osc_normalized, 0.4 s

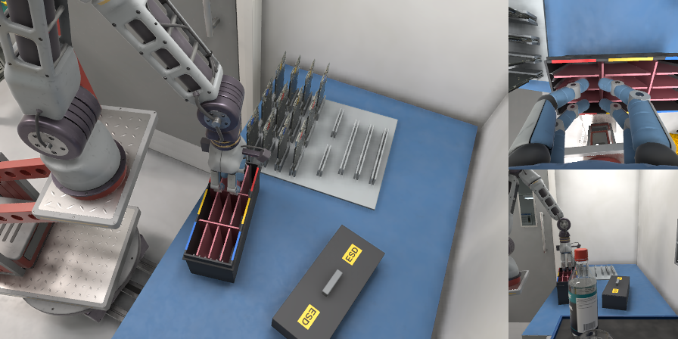R 639 -7 140, 1 -1 -100, -9 -100 1, 13, tips 18 -14 147, 18 16 147, -18 17 148, -18 -14 147. Base. Camera 763 -469 916, -8 54 -84, 99 14 0

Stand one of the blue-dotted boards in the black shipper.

[0.024, 0.192, 0.217, -0.002, 0.010, 0.308, 0.81, 0.000, 0.000, 0.000, 0.000, -0.010, -0.002, 0.000, -0.030, -0.007, 0.000, 0.000, 0.000, 0.000, 0.000, 0.000]
